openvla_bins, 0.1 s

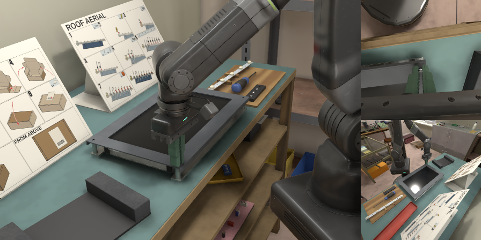R -7 87 889, 3 88 47, -54 41 -73, 6. Base. Camera 549, -4 -88 -47

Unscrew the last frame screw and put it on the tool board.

128 128 128 126 89 107 0 128 128 128
